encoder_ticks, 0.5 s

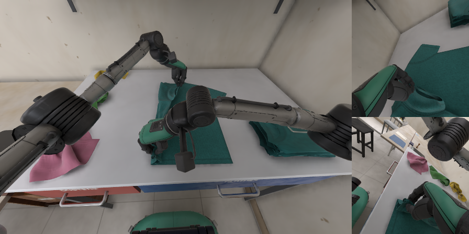R joints 84 39 -78 130 73 -63 9, 350 46 864, 1 1 -100, 18 98 1, 0, tips 15 43 122, 19 58 125, 4 58 125, -12 52 122, -28 54 109. L joints 88 4 -53 48 69 -71 -24, 679 -45 894, -1 -1 -100, -52 85 0, 0, tips 15 -47 122, 20 -59 126, 4 -56 125, -12 -52 122, -28 -53 109. Torso joints 172. Base. Head -3 36. Camera 181 -5 1212, 67 -4 -74, -5 -100 1
3003,2495,1166,3527,2880,1336,2155,0,15,43,122,19,58,125,4,58,125,-12,52,122,-28,54,109,3045,2089,1445,2593,2838,1245,1770,0,15,-47,122,20,-59,126,4,-56,125,-12,-52,122,-28,-53,109,172,0,0,2048,2014,2453

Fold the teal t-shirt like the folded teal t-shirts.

2989,2516,1160,3534,2873,1348,2140,0,19,67,110,20,40,118,5,49,121,-12,52,122,-28,55,109,3023,2035,1432,2532,2816,1299,1758,0,19,-69,110,20,-40,118,4,-49,121,-12,-52,122,-28,-53,109,172,0,0,2048,2014,2453
